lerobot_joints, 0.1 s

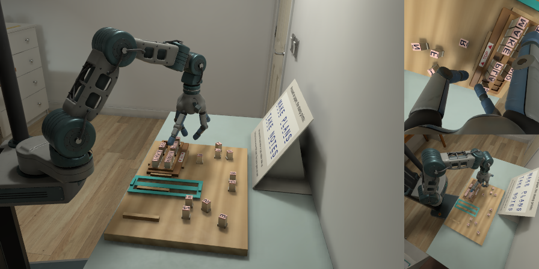R joints 42 -76 28 85 0 67 -108, 540 126 104, -1 0 -100, -78 62 0, 25, tips 0 -22 158, 124 0 138, 0 22 157, -124 0 138. Torso joints 540. Base. Camera 427 -978 635, 13 89 -43, 99 -12 3
{"j1.pos": 42.3, "j2.pos": -75.9, "j3.pos": 28.1, "j4.pos": 85.5, "j5.pos": -0.2, "j6.pos": 67.0, "j7.pos": -107.9, "grip.pos": 15, "thumb_x.pos": 0.0, "thumb_y.pos": -21.9, "thumb_z.pos": 157.5, "index_x.pos": 123.7, "index_y.pos": 0.0, "index_z.pos": 138.5, "middle_x.pos": 0.0, "middle_y.pos": 21.7, "middle_z.pos": 157.3, "ring_x.pos": -123.6, "ring_y.pos": 0.0, "ring_z.pos": 138.3, "t1.pos": 540.0, "forward.pos": 0.0, "left.pos": 0.0, "turn_left.pos": 0.0}

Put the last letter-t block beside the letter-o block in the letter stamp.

{"j1.pos": 35.5, "j2.pos": -64.9, "j3.pos": 34.7, "j4.pos": 75.0, "j5.pos": -0.1, "j6.pos": 70.2, "j7.pos": -98.4, "grip.pos": 15, "thumb_x.pos": 0.0, "thumb_y.pos": -22.0, "thumb_z.pos": 157.5, "index_x.pos": 123.6, "index_y.pos": 0.0, "index_z.pos": 138.3, "middle_x.pos": 0.0, "middle_y.pos": 21.6, "middle_z.pos": 157.3, "ring_x.pos": -123.8, "ring_y.pos": 0.0, "ring_z.pos": 138.1, "t1.pos": 540.1, "forward.pos": -0.1, "left.pos": 0.0, "turn_left.pos": 0.0}
